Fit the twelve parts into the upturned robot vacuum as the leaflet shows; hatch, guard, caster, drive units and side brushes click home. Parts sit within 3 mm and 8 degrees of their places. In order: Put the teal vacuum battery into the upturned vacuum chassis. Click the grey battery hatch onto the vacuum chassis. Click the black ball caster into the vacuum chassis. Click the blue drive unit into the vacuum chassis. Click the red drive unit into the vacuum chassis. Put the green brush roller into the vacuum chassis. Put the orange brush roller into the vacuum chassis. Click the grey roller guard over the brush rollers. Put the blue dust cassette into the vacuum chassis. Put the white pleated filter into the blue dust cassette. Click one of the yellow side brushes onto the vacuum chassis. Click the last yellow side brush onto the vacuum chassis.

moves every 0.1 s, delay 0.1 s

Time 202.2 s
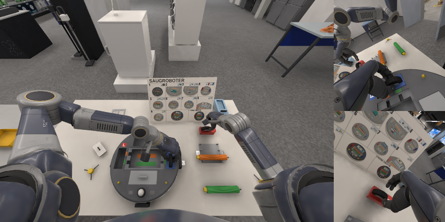C551 R562641336500600500503500600032t515523625i524570625m506570625r490540566l478539560e599615245 L503640290502597476400503500013t516468624i524440625m506440624r490457556l478458551e403565308 E500552

hold
hold
L499499500
L499498500
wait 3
R499510500 Lt501489497i499505498m500505498
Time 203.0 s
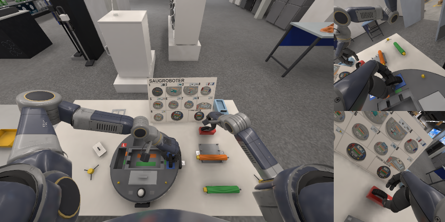C551 R561641336500600500503500600032t515523625i524570625m506570625r490540566l478539560e599615245 L503640290502597476400503500013t516467624i524440625m506440625r490457556l478458551e403565308 E500552

R498520501500499500500t500505500i500496500m500496500 Lt500501500i500501500m500501500
R498522501t500506500i500495500m500495500 Lt500502500i500499500m500499500
R499519500t500506500i500495500m500495500 Lt500503500i500497500m500497500
R500511499t500505500i500495500m500495500 Lt500503500i500496500m500496500
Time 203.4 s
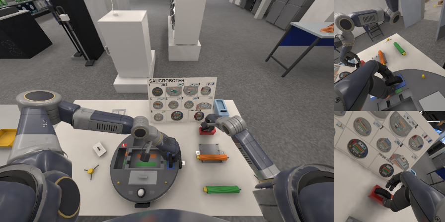C551 R561648337500600500502500600026t515526625i524567625m506567625r490540566l478539560e597616243 L503640290502597476400503500016t516469624i524439626m506439625r490457556l478458551e403565308 E500552

Rt500505500i500495500m500495500 Lt500504500i500495500m500495500r500501502l500501501
R500500499t500504500i500495500m500495500 Lr500503503l501502505
Rt500500499i500495500m500495500 Lt499502500r500502506l500501503
Rt500504499i500498499m500498499 Lr500501504l501502505
